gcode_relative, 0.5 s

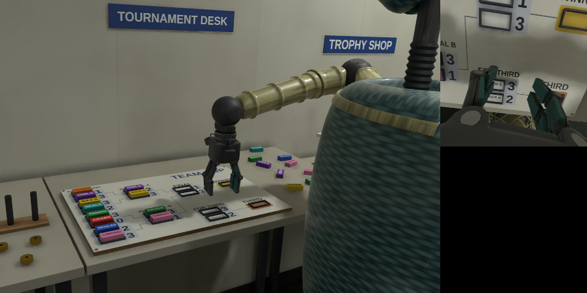R 596 -68 59, 1 1 -100, -35 -94 -1, 70. Base. Camera -266 729 545, 71 -64 -29, -66 -75 5

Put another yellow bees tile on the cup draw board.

G91 G1 X-13.4 Y-135.4 Z-0.2 A0.1 B0.1 C-5.9 S70.2
